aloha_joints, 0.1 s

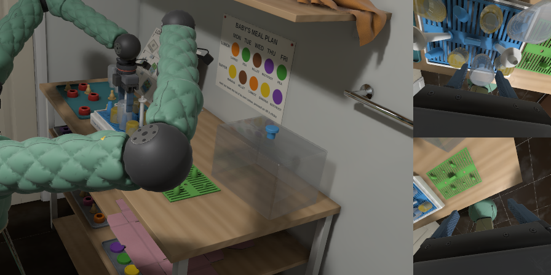R joints 116 44 -86 117 -63 101 -104, 600 -130 313, 0 0 -100, 0 -100 0, 110. L joints -41 120 52 132 111 -80 75, 549 279 147, -1 0 -100, 22 -98 0, 62. Torso joints 475. Camera 257 -1306 798, 33 85 -42, 94 -31 10
[-0.712, 2.089, 0.902, 2.306, 1.932, -1.402, 1.303, 0.56, 2.032, 0.774, -1.493, 2.035, -1.097, 1.765, -1.820, 1.00, 0.475]

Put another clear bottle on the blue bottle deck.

[-0.701, 2.088, 0.906, 2.302, 1.945, -1.411, 1.298, 0.56, 2.032, 0.774, -1.493, 2.036, -1.097, 1.765, -1.820, 1.00, 0.475]
